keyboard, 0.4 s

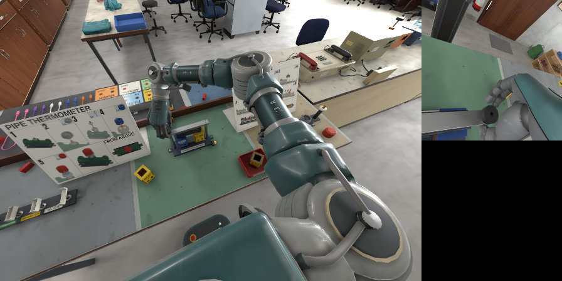R -186 491 363, -1 100 0, -18 0 -98, 36, tips 14 22 124, 24 72 125, 6 74 125, -10 41 62, -21 39 56. Base. Head -24 57. Camera 658, 0 84 54, 100 0 0

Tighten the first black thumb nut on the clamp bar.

> s1 q46 x1 middle 0 -2 0 ring 0 0 1 little 0 0 1
